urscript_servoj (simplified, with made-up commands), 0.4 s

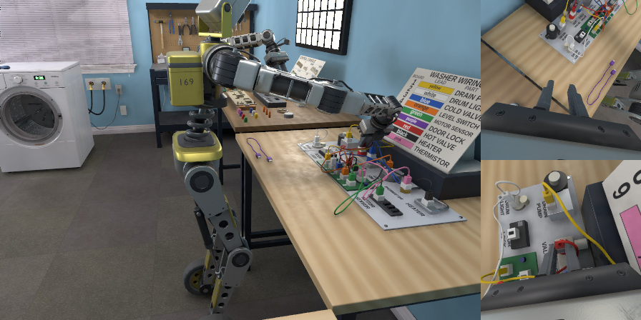R joints 74 21 -85 41 116 -67 -78, 601 -107 78, 2 57 -82, 100 -3 0, 17. L joints 93 86 -82 108 117 -74 -43, 414 320 272, 25 -52 -81, -90 -43 0, 28. Torso joints 451. Base. Camera -142 -1190 515, 21 90 -39, 97 -22 0
right: servoj([1.2964, 0.3584, -1.4846, 0.7161, 2.0181, -1.1777, -1.3588])
right: rq_move(216)
left: servoj([1.6156, 1.4961, -1.4275, 1.8782, 2.0488, -1.2877, -0.7559])
left: rq_move(190)
set_torso([0.451])
set_base([0.000, 0.000, 0.0000])

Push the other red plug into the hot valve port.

right: servoj([1.2979, 0.3589, -1.4827, 0.7140, 2.0198, -1.1825, -1.3631])
right: rq_move(190)
left: servoj([1.6148, 1.4960, -1.4281, 1.8783, 2.0485, -1.2867, -0.7565])
set_base([0.000, 0.000, -0.0003])
